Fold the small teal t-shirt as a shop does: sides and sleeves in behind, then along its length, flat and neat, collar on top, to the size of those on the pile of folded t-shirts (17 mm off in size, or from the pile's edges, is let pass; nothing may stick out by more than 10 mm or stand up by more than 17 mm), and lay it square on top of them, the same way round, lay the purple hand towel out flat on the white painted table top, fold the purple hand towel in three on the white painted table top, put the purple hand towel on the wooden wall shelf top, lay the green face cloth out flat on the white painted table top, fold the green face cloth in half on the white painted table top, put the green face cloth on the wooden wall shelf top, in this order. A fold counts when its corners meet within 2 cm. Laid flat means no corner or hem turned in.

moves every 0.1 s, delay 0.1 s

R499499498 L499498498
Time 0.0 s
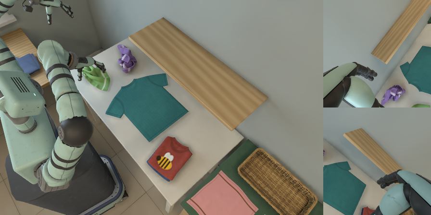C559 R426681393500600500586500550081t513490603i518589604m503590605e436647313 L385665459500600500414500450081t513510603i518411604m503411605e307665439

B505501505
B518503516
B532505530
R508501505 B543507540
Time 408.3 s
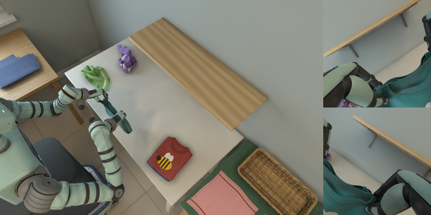C559 R448755380501592539573472563004t512525605i515540605m505541607e446770292 L425756406540592495428528437001t513473606i519459605m503460606e346778406

B502463509
B502457511
B502451512
B502445513
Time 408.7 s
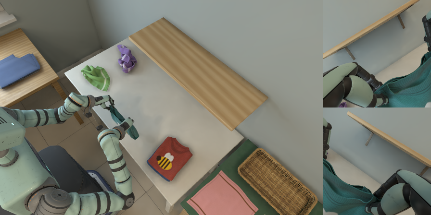C559 R459756370500592539571472565004t512525605i515540605m505541607e460770282 L436756395540592496430528434001t512473606i519459605m503460606e356778393

B503440515
B504436516
B504434516
B503432517
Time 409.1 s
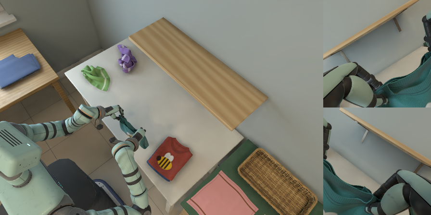C559 R476756355498592539567472568004t512525605i515540605m505541607e480770268 L452756379540592498433528431001t512473606i519459605m503460606e372778374

B503430517
B504431517
B504431517
B503432517
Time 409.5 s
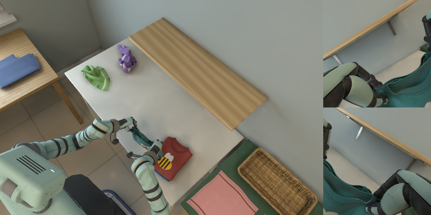C559 R495755340496592539564472572004t513525606i515540605m505541607e504770254 L470756362540592500437528428001t512473606i519459605m503460606e390778353

B503436516
B504439515
B503443514
B502448513
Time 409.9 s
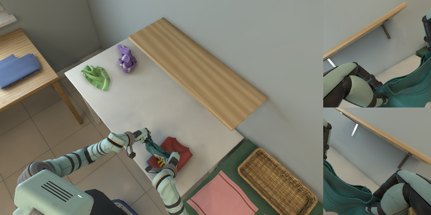C559 R514756328493592539560473575004t513525606i515540605m505541607e526770242 L487756349539592502440528425001t512473606i519459605m503460606e407778336

B502453511
B502460509
B502467508
B501474507
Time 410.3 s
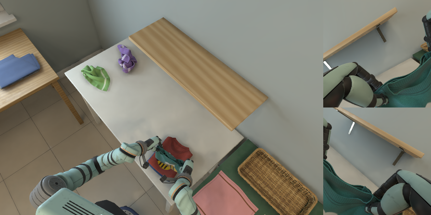C559 R526756320492592539558472577004t513525606i515540605m505541607e541770235 L499756340539592504443528423001t512473606i519459605m503460606e419778325

B501482505
B501490502
hold
hold
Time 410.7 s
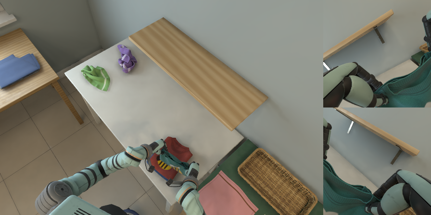C559 R530756318492592539557472577004t513525606i515540605m505541607e545770233 L502756338539592504443528422001t512473606i519459605m503460606e423778322

hold
hold
hold
hold
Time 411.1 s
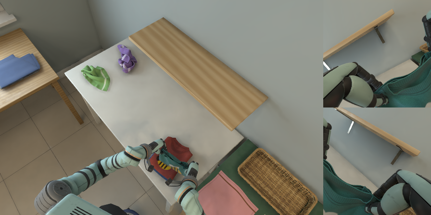C559 R529756318492592539557472577004t513525606i515540605m505541607e545770233 L501756338539592504443528422001t512473606i519459605m503460606e423778322

hold
hold
hold
hold
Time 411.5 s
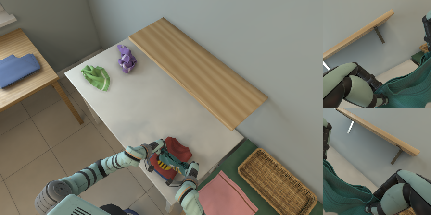C559 R529756318492592539557472577004t513525606i515540605m505541607e545770233 L501756338539592504443528422001t512473606i519459605m503460606e423778322

hold
R495498501500501500500 L495498502
R490498504500502501500 L491499504499501501500
R485499507499502502500 L486499507
R482500508499503502500 L483499509498501501500
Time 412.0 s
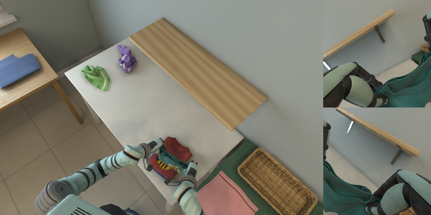C559 R526756319492592539559473576004t513525606i515540605m505541607e545769236 L499756339539592503442526423001t512473606i519459605m503460606e420779323

R481500507499504502500 L482500508498502502500
R482500506499504503500 L482500507498502502500
R483500504499504503500 L483500506498502502500
R484501503499504503500 L485501504498502502500
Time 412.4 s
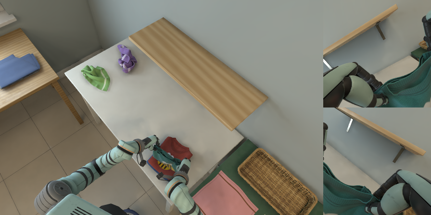C559 R519756323491592538564477573004t513525606i515540605m505541607e543767243 L491756343537593499440523424001t512473606i519459605m503460606e416780324

R486501501499504503500 L487502502498502502500
R487501499498504503500 L489502500498502502500
R489503496498504503500 L491502497497502502500
R491503494499504504500 L492503496497501502500
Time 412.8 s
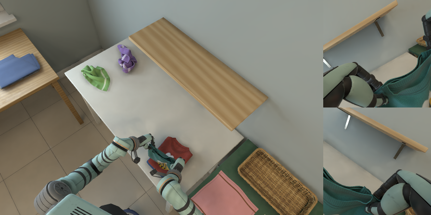C559 R513758323489593536570481569004t512525606i515540605m505541607e542765246 L486758344534594495437519425001t512473606i519460605m503460606e412780324

R493505493499504504500 L493506494497502503500
R493509493498504504500 L493508493497503504500
R493511492497504505500 L494510493497502504500
R494511492498504505500 L495512493496502503500
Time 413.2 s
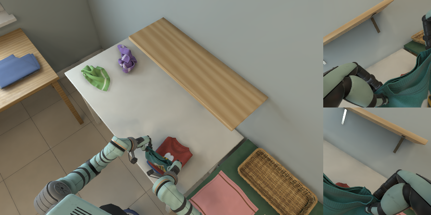C559 R509762320486593535575488565004t512525605i515540605m505541607e542766246 L483761342529595489434512426001t512473606i519460605m503460606e410782323

R496510493499504504500 L496510494497502502500
R497507494499503502500 L498506495498501502500
R499502496499501501500 L499503497
hold
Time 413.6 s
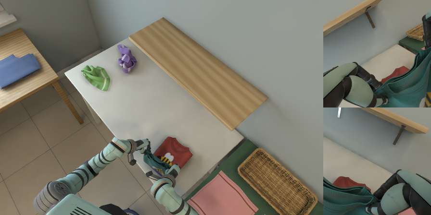C559 R508766318483593534579492561004t512525605i515540605m505541607e541768244 L481766339526595485432507427001t512473606i519460605m503460606e408783322

L499498499
R499499499
hold
hold
hold
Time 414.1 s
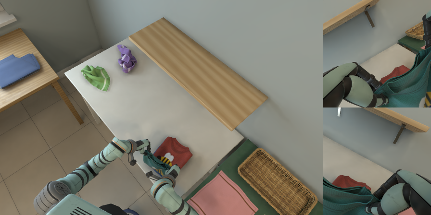C559 R508766318482593533579493561004t512525605i515540605m505541607e541768244 L481766339526595485432507427001t512473606i519460605m503460606e408783322

R500498499
hold
R500498499 L501498498
R500498498
hold
R500498499
hold
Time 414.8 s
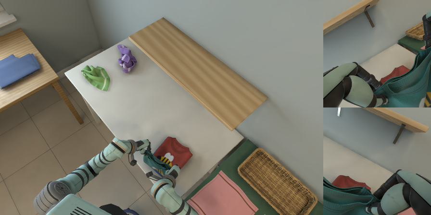C559 R508766318482593533579493561004t512525605i515540605m505541607e541768244 L482766339526595485432507427001t512473606i519460605m503460606e408783322

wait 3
R501501499500501501500 L501501499
R503504499 L503505499
R505507500500501501500 L505507500499500500500
R506508502499501501500 L506507502499501501500
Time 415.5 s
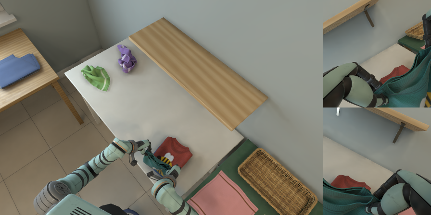C559 R509767318482593533579494561004t512525605i515540605m505541607e540770242 L483768339526595485432507427001t512473606i519460605m503460606e408784321

R507507505499501502500 L507507506499501501500
R508506508 L508506509499500501500
R508506510499500501500 L508505509499500501500
R508506510499500502500 L508506509499500501500
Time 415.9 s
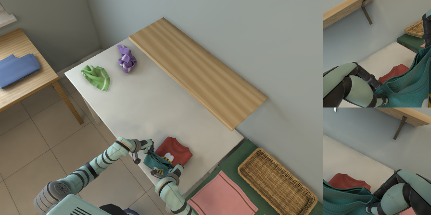C559 R513771321480593532580496560004t512525605i515540605m505541607e538773241 L486771343524595482431504427001t512473606i519460605m503460606e409783321

R508506509499501502500 L507506510498499502500
R507506509499501502500 L507506510498500502500
R507506509499501502500 L507505509498500501500
R507506509499501502500 L507506509498500502500
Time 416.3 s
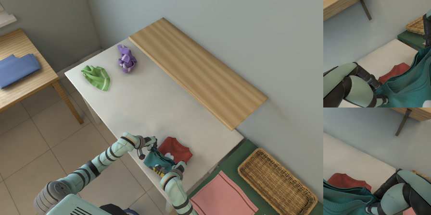C559 R516775326477593530581501559004t512525605i515540605m505541607e535775242 L490775347521596479431500427001t512473606i519460605m503460606e411782323

R507506510499501502500 L507506509498500502500
R507507509498500502500 L507506509499500502500
R507507509498500502500 L507507509499500502500
R507507509499501502500 L507508509498500502500e508498500
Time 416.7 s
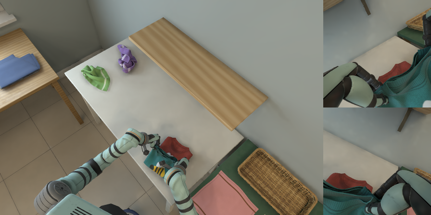C559 R519778330474593527581505559004t512525605i515540605m505541607e533775244 L493778352518596476431495428001t512473606i519460605m503460606e414780325

R507508508499500502500 L507507509498499501500
R507508508499500502500 L506507508498500501500
R506507508499500502500 L506508508499500502500
R506507507499500502500 L506507508499500502500
